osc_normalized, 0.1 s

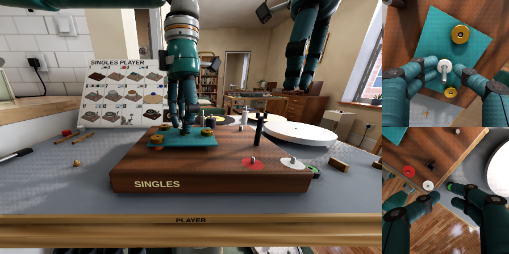R 424 -179 182, 0 0 -100, 69 -72 -1, 15, tips 0 -16 145, 12 16 146, -12 16 146. L 452 15 98, 0 0 -100, -93 -38 0, 22, tips 0 20 146, 12 -19 146, -12 -19 147. Base. Head 0 19. Camera 192 0 177, 95 0 -32, 0 -100 0

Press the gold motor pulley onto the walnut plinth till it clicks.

[0.098, 0.094, -0.026, 0.001, 0.001, 0.014, 0.66, 0.000, 0.000, 0.000, 0.000, 0.000, 0.000, 0.000, 0.000, 0.000, 0.014, 0.035, 0.041, 0.000, 0.000, 0.000, 0.54, 0.000, 0.000, 0.000, 0.000, 0.000, 0.000, 0.000, 0.000, 0.000, 0.000, 0.000, 0.000, 0.000, 0.000]
